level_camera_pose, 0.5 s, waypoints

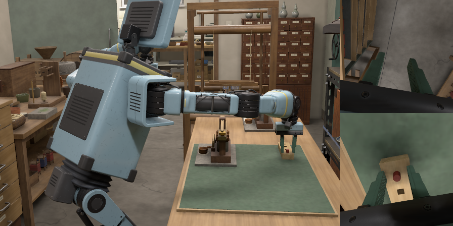R 498 622 1809, 0 100 0, -100 0 9, 37. L -127 409 2275, 0 100 1, -99 0 13, 41. Base. Camera 671, -1 24 97, 100 3 0
R624655702500600500400500509037 L468602819500600501401500513041 B500500500

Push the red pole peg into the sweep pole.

R624655702500600500400500510000
